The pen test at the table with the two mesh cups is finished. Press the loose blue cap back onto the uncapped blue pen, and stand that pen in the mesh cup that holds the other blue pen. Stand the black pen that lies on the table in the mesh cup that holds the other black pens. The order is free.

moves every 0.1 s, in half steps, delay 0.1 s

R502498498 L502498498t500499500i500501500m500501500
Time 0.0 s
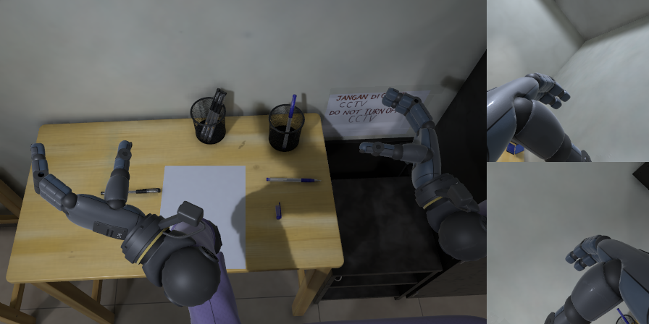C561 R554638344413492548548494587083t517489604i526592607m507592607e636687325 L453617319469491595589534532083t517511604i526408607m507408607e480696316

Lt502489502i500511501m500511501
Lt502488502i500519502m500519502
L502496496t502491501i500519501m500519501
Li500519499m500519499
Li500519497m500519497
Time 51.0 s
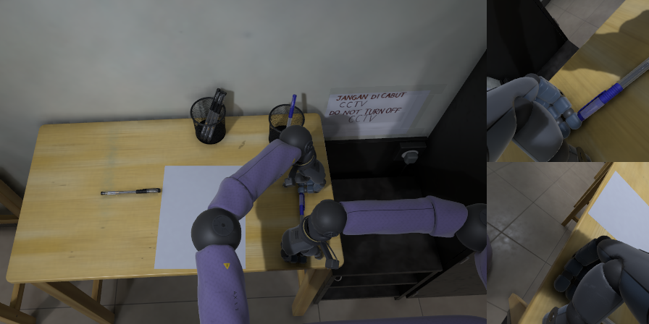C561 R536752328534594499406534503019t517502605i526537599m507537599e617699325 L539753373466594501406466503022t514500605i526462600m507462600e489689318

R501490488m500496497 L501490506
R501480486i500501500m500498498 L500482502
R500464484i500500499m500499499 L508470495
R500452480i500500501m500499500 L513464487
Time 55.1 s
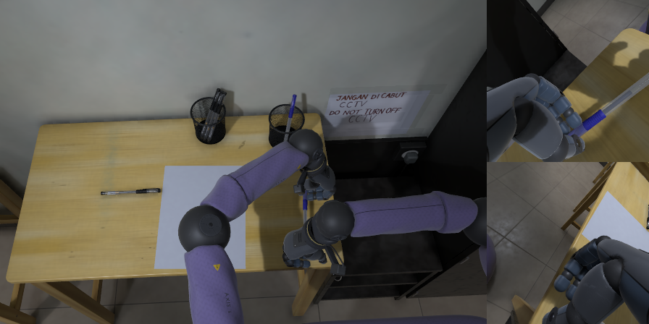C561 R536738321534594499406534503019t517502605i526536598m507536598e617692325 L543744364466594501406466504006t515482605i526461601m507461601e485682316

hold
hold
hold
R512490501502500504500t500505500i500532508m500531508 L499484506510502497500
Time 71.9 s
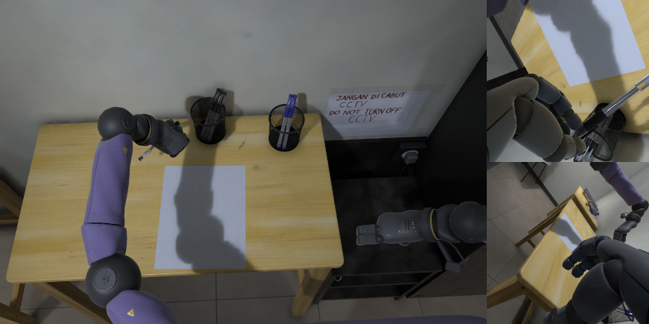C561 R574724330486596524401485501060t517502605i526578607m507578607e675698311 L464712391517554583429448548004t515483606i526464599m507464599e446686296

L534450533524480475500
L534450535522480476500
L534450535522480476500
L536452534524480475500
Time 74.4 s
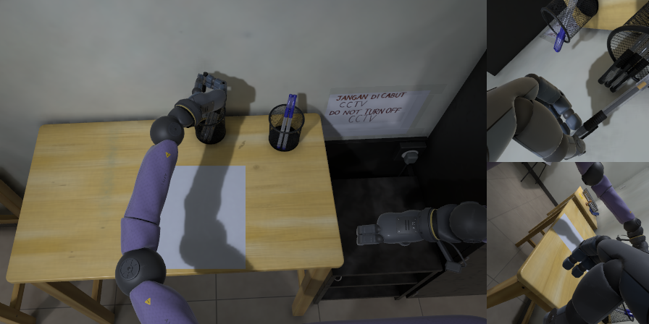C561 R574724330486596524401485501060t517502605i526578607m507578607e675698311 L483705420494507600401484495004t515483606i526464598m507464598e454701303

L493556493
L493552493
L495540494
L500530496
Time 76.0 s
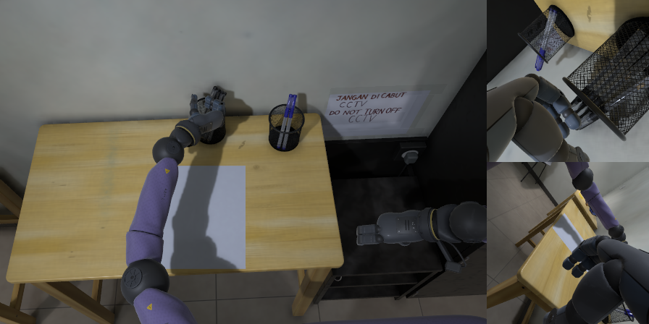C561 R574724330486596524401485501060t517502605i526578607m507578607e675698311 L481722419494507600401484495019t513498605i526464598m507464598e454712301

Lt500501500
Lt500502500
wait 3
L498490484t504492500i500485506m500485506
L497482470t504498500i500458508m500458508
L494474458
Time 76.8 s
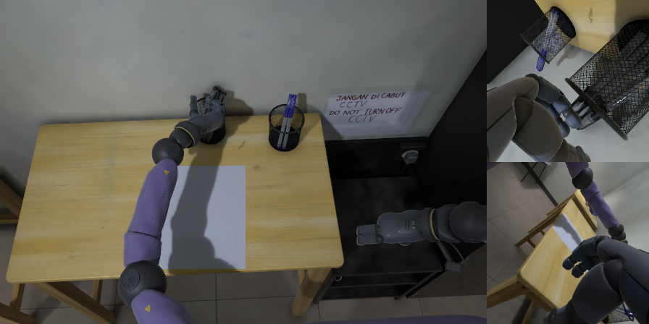C561 R574724330486596524401485501060t517502605i526578607m507578607e675698311 L480720416494507600401484495031t515496606i526449604m507449604e451711299

L495472450498500500500
L496466442492500501500i500490500m500490500
L501462436488500499500
L507460431480500498500e462428460
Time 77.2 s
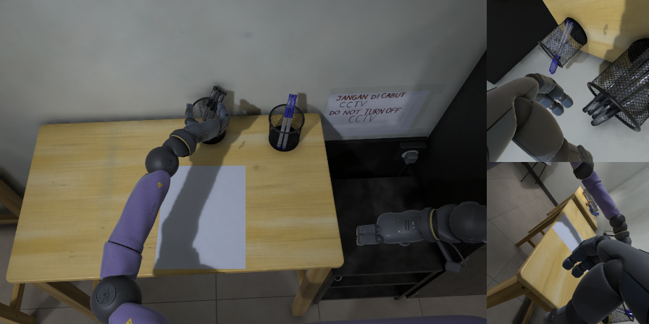C561 R574724330486596524401485501060t517502605i526578607m507578607e675698311 L479715407493511599402483495060t517498605i526423606m507423606e443706292

Re500496500 L511462429474500497500
L511460429470498497500
L511464431468498497500
L510470443474500497500
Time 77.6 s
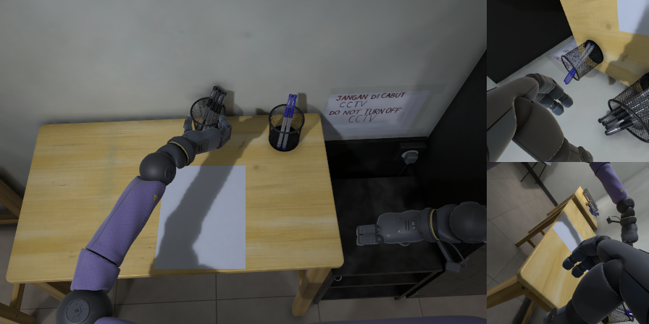C561 R574724329486596524401485501060t517502605i526578607m507578607e675697311 L481708392493530595401484497061t517498605i526422606m507422606e436690282

L508478459482500498500
L504488477490500499500
hold
hold
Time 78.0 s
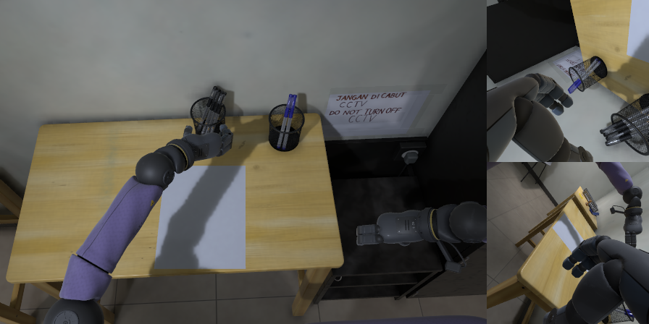C561 R574724329486596524401485501060t517502605i526578607m507578607e675698311 L482705384493541591401485499061t517498605i526422606m507422606e434685278

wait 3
L504496498
L504496500
hold
L502496498
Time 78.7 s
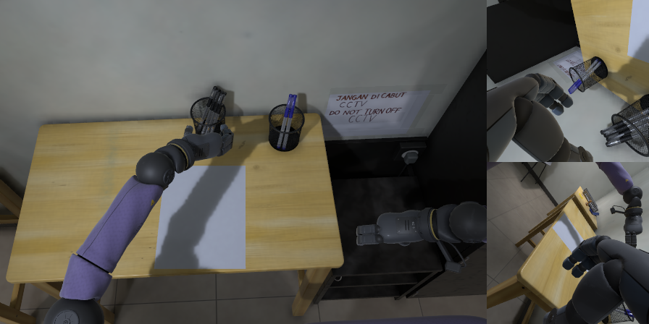C561 R574724329486596524401485501060t517502605i526578607m507578607e675698311 L482705385493541591401485499061t517498605i526422606m507422606e434685278

hold
hold
hold
hold
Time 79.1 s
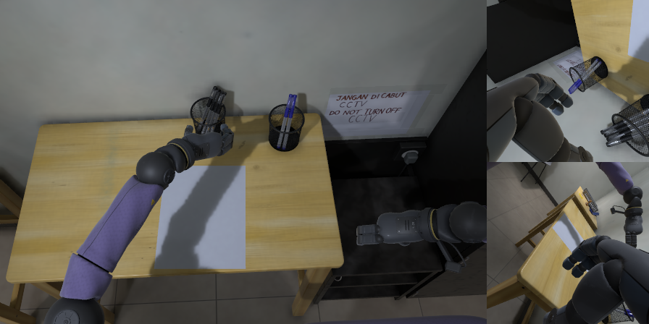C561 R574724329486596524401485501060t517502605i526578607m507578607e675698311 L482705385493541591401485499061t517498605i526422606m507422606e434685278

hold
hold
hold
hold
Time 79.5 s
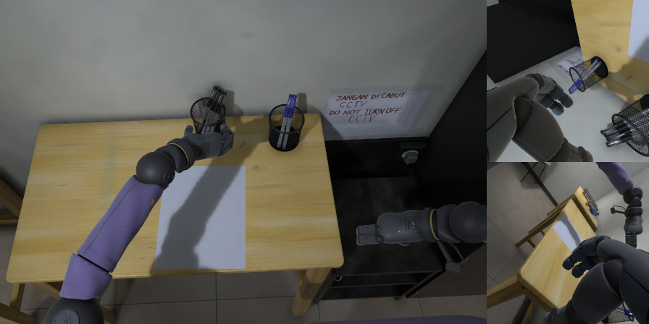C561 R574724330486596524401485501060t517502605i526578607m507578607e675698311 L482705385493541591401485499061t517498605i526422606m507422606e434685278

done
